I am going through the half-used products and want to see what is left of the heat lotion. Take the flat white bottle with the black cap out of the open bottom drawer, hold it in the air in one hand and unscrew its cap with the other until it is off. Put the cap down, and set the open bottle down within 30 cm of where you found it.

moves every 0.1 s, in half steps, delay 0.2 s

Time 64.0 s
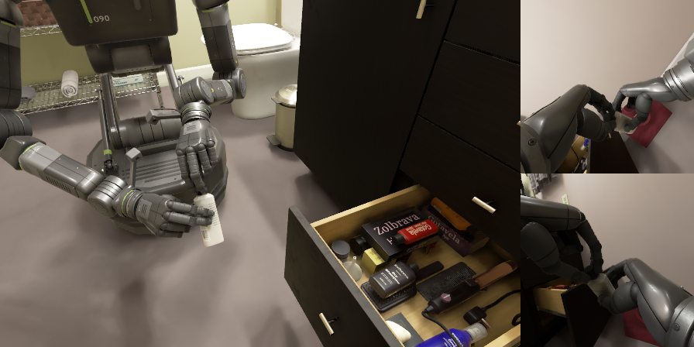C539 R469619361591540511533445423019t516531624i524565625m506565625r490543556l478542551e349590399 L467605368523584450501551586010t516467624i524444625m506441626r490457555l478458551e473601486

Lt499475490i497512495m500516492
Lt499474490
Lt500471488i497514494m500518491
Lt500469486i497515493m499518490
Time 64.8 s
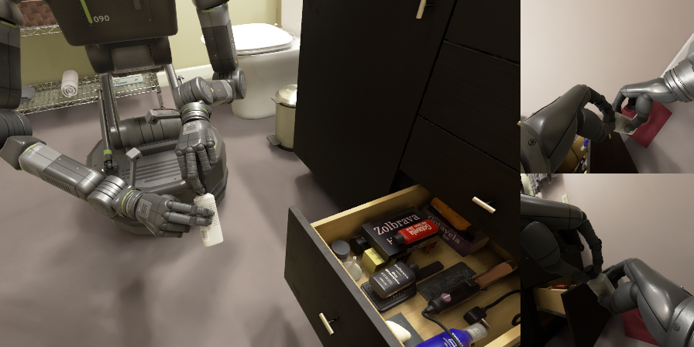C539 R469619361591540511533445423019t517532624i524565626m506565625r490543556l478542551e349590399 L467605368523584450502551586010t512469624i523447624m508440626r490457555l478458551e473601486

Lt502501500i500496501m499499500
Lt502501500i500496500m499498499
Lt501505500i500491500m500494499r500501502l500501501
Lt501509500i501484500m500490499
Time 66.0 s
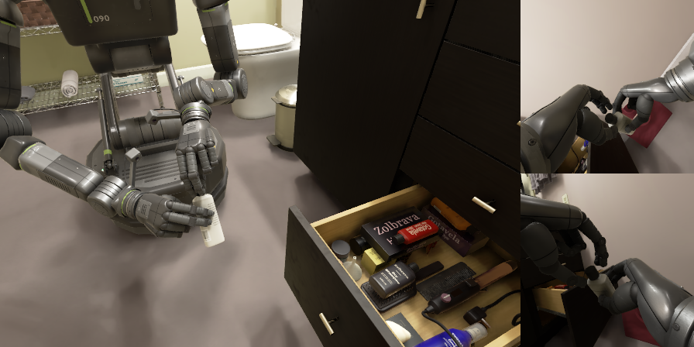C539 R469619361591540511533445423019t515532624i524565625m506565625r490543556l478542551e349589399 L467605368523584450502551586032t515477624i524429625m506430626r490460565l479461559e474600485

L499498502508528484500
L500496500513548472500
L497498500518564463500
L499498502520576454500
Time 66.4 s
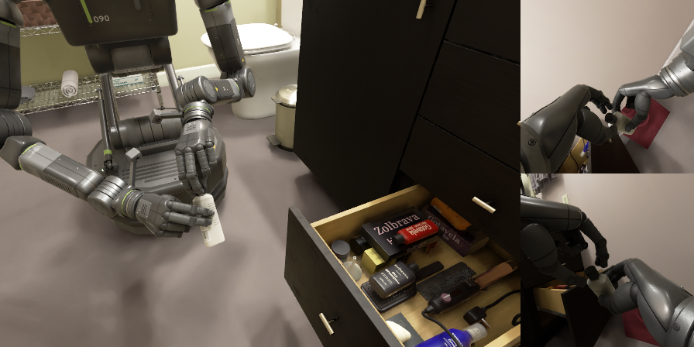C539 R469619361591540511533445423019t515532624i524565625m506565625r490543556l478542551e349590399 L467605368523584451516547587032t515476624i524429625m506430626r490460566l479461560e488597483

L500500503523582451500
L503498503524586450500
L503498503527588449500
L500498503525586451500
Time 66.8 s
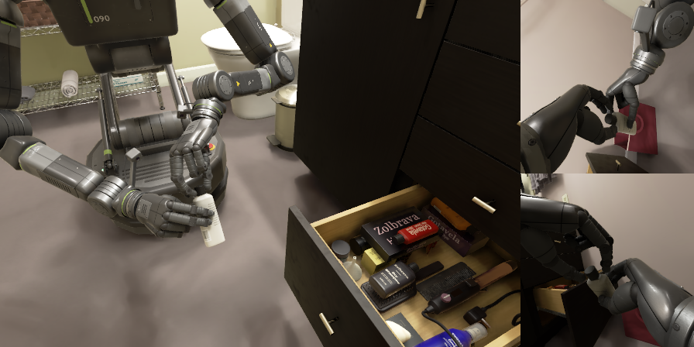C539 R469619361591540511533445423019t515532624i524565625m506565625r490543556l478542551e349590399 L466606368524583450570521569032t515476624i524429625m506430626r490460566l479461560e518578469

L499496502525588451500
L499496502525588451500
L497496500524588450500
L496496502524586450500
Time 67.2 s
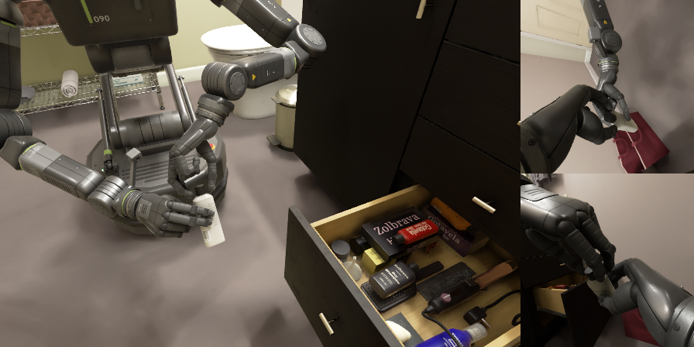C539 R469619361591540511533445423019t515532624i524565625m506565625r490543556l478542551e349590399 L467606368524584450597483517032t515476624i524430625m506430626r490460566l479461560e526559452

L496496502525586448500
L499496502525586448500
L499498502524586450500t500498500i500502500m500504499
L500496500523580454500t500496500i500505500m500506499
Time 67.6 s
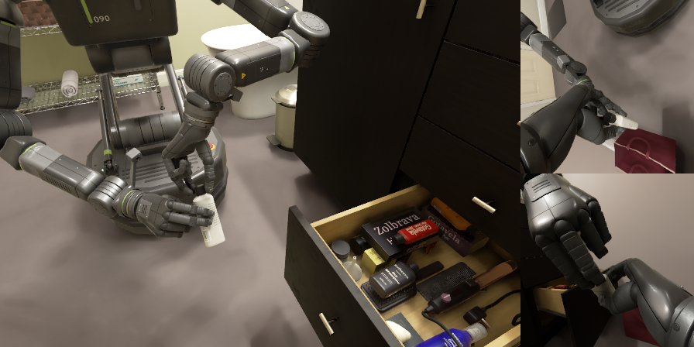C539 R469619361591540511533445423019t515532624i524565625m506565625r490543556l478542551e349590399 L467606368524583450577453457032t515476624i524430625m506430626r490460566l479461560e521550435

L499496502522574455500t500496500
L500496500517558464500t500496500i500505500m500504500
L499498502512542473500t500496500i500505500m500504500
L500498500506522487500t500496500i500505500m500504500
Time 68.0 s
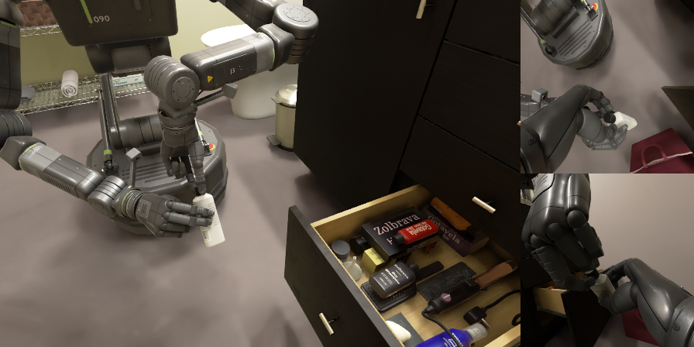C539 R469619361591540511533445423019t515532624i524565625m506565625r490543556l478542551e349590399 L467606368523584450525446420023t515472624i524434625m506435625r490460566l479461560e512544423

L499498502502508494500t500496500i500505500m500504500
Lt500501500i500505500m500499500
L499498502500500500500i500505500m500499500
Lt500496499i500501499m500502499
